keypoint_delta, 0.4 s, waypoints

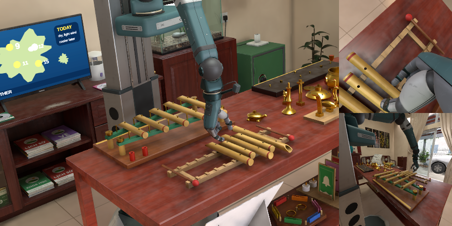R 128 667 1506, 48 80 36, -65 60 -47, 19, tips 16 23 125, 15 71 126, 6 43 74. Base. Camera 1551, -4 36 93, 100 10 0

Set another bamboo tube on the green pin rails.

R500568499498504498504498502t500500500i500500500m500500500 B500500500
